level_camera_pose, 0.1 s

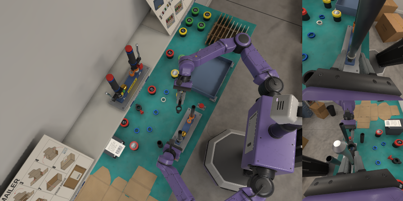R 30 1291 456, -18 65 -74, -97 -1 23, 15. L 14 1447 268, 36 65 67, 88 0 -48, 42. Base. Camera 1556, -9 94 34, 99 10 0
R508823364482565426403499523015 L503862317536565567588500452042 B500500500

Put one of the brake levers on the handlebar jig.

R519814365473564428406500535000 L503851310529565571593500462062
